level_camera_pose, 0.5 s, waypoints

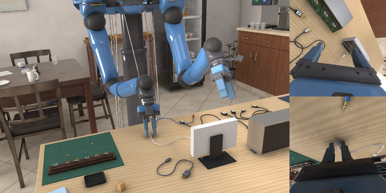R -6 547 993, 5 91 -42, 99 0 13, 24. L 318 380 966, 18 82 -54, -55 -38 -75, 94. Camera 566, -2 35 94, 100 6 0
R498637498505591458599500513024 L580595492518582446445462425094

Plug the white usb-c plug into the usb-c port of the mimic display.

L579595492
